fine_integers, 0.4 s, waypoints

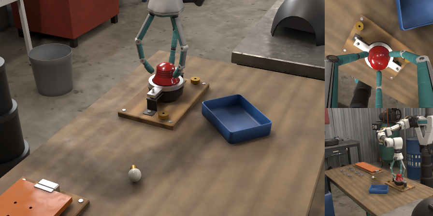R 497 114 97, -1 0 -100, 2 -100 0, 60, tips 0 -36 199, 32 18 200, -31 18 199. Camera 892 -820 577, -34 79 -51, 92 39 -1
49715,11403,9670,-31407,-339,82,5967,0,-3622,19937,3160,1825,19967,-3105,1822,19899

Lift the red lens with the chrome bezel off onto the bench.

49730,11445,9592,-31393,-367,73,4199,0,-2522,19937,2160,1225,19967,-2205,1322,19999
